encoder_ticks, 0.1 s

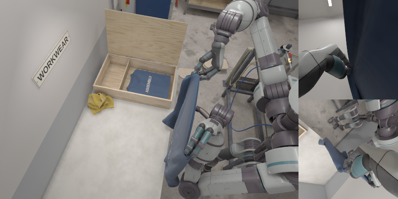R joints 148 60 -102 120 -44 70 54, 493 -121 1494, 69 49 -53, -70 28 -65, 0, tips 23 55 151, 37 65 154, 7 66 153. L joints 58 12 -34 139 -79 -102 7, 495 258 1494, 45 84 -30, -15 -26 -95, 0, tips 21 -54 151, 29 -71 154, 5 -69 153. Torso joints 558. Base. Camera 642 497 2146, 5 -54 -84, -98 -19 6
3731,2729,892,3414,1545,2846,2665,0,23,55,151,37,65,154,7,66,153,2703,2182,1656,3632,1151,887,2125,0,21,-54,151,29,-71,154,5,-69,153,558,0,0,2048

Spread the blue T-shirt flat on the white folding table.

3718,2726,881,3429,1536,2835,2669,0,26,80,138,29,47,145,7,57,148,2658,2184,1665,3640,1138,907,2148,0,25,-80,139,29,-49,144,6,-61,149,558,0,0,2048
